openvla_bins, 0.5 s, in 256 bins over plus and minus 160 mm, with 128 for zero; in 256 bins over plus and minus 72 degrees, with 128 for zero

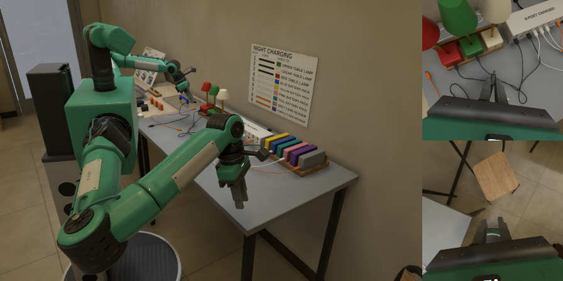R 81 159 810, 23 91 35, -41 41 -82, 25. L -105 -227 1715, 47 79 39, -2 45 -89, 10. Base. Camera 723, 1 -89 -45

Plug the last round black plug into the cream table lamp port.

128 128 128 128 128 128 58 185 186 127 129 86 105 0 128 128 128
